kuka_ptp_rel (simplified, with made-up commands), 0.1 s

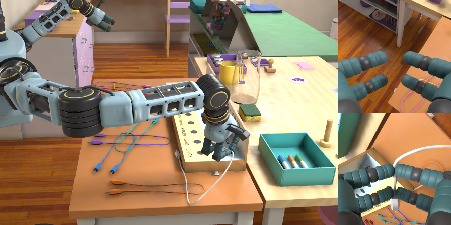R joints 113 78 -111 73 -74 72 -24, 537 -517 126, 37 17 -91, -88 -26 -41, 0, tips 19 -7 109, 19 8 108, -19 8 109, -19 -9 109. L joints 40 62 -7 98 51 -80 110, 592 480 238, 75 15 -64, 20 -98 0, 18, tips 19 17 109, 19 -17 109, -19 -17 109, -19 17 109. Torso joints 560. Base. Camera -73 -1308 696, 44 80 -42, 88 -47 2

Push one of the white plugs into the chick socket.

R: PTP_REL {A1 -0.40, A2 2.48, A3 0.93, A4 2.68, A5 1.52, A6 -3.45, A7 -4.81}
